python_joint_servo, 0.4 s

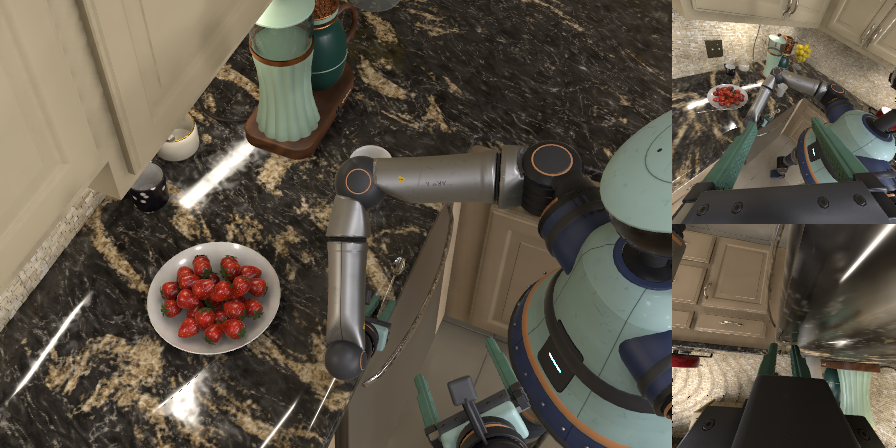R joints 85 29 -124 92 -80 109 -165, 293 -302 928, -57 -63 -53, 75 -66 -1, 19. L joints 99 39 -48 83 -41 92 -8, 374 85 1412, -22 -85 -49, -93 2 37, 80. Torso joints 429. Camera 664 500 2330, -20 -57 -80, -94 35 -2
right.servo_j([1.479, 0.504, -2.167, 1.604, -1.403, 1.907, -2.881])
right.gripper.move(0.019)
left.servo_j([1.734, 0.677, -0.830, 1.446, -0.709, 1.612, -0.136])
left.gripper.move(0.080)
torso.move(0.429)

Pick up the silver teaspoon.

right.gripper.move(0.000)
